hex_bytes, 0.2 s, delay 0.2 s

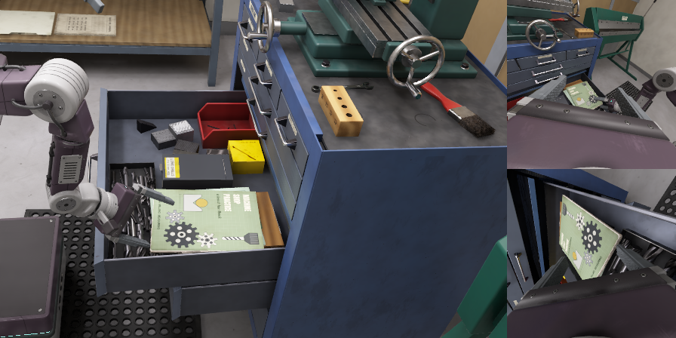R -116 956 894, 69 63 36, -41 75 -53, 110. L -240 511 1145, 73 45 -51, -56 -3 -83, 110. Camera 1078, 8 64 76, 99 -13 0

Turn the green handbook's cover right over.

8157E17E9800800800000800800800800800800000
